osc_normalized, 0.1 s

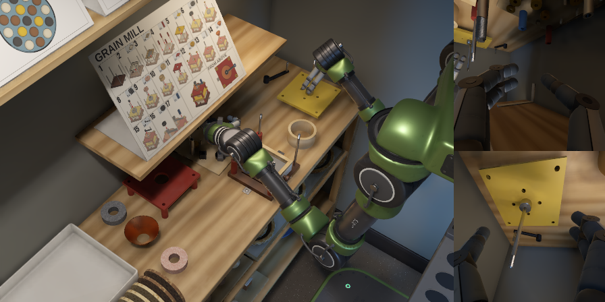R 534 -373 142, 32 -16 -93, 6 99 -15, 115, tips 0 -67 145, 12 65 147, -12 65 147. L 638 40 198, 47 -72 -51, 85 53 1, 31, tips 0 25 145, 12 -23 146, -12 -23 147. Base. Camera -57 991 1427, 38 -53 -76, -81 -59 1

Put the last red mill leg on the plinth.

[0.000, 0.000, 0.000, 0.000, 0.000, 0.000, -0.82, 0.000, 0.000, 0.000, 0.000, 0.000, 0.000, 0.000, 0.000, 0.000, 0.107, -0.072, -0.078, 0.011, 0.007, 0.030, 0.51, 0.000, 0.000, 0.000, 0.000, 0.000, 0.000, 0.000, 0.000, 0.000, 0.000, 0.000, 0.000]
